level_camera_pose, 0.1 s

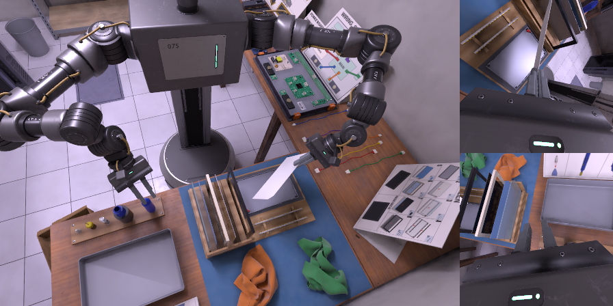R -194 733 225, 42 76 -49, -76 0 -65, 22. L 307 751 367, -60 78 -16, -70 -42 58, 0. Base. Camera 977, 7 88 47, 100 -8 0
R451683306542576451424500435022 L577688342440578484430458558000 B500500500

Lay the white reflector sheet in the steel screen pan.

L577700340434575496442452566000
